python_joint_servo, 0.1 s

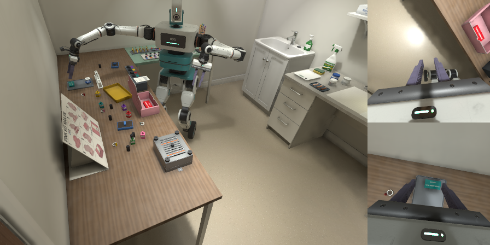R joints 107 73 -124 51 -86 59 -153, 486 -749 109, 27 -30 -92, -74 -67 0, 88. L joints 82 66 -67 118 -86 95 -119, 422 266 191, 14 -14 -98, 15 -97 16, 36. Torso joints 308. Base. Camera 1764 490 953, -75 -17 -64, -26 96 5
right.servo_j([1.875, 1.274, -2.158, 0.897, -1.503, 1.026, -2.663])
right.gripper.move(0.088)
left.servo_j([1.438, 1.153, -1.165, 2.057, -1.505, 1.649, -2.075])
left.gripper.move(0.036)
torso.move(0.308)
base.move(0.000, 0.000, 0.000)

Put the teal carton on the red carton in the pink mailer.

right.servo_j([1.796, 1.283, -2.150, 0.853, -1.452, 0.958, -2.716])
left.servo_j([1.438, 1.153, -1.165, 2.056, -1.505, 1.649, -2.076])
